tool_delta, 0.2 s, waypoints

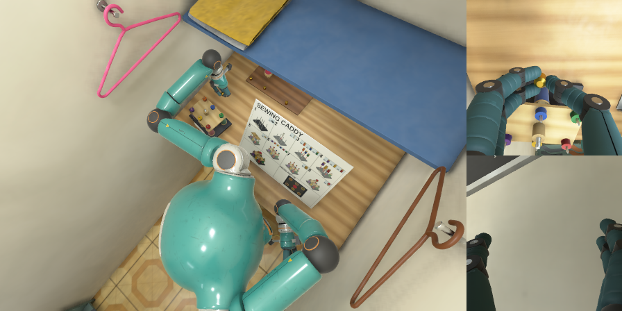R 89 964 -158, 6 1 -100, 36 93 3, 126, tips 0 -75 146, 12 74 147, -12 74 147. L -172 959 602, 1 100 0, 72 -1 -69, 4, tips 0 9 145, 12 -12 147, -12 -12 146. Base. Camera 1073, -12 95 29, 99 13 0

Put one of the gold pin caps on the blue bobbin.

R500501500500500500500 L453502486500499502496t500491496i500508497m500506497 B500500500
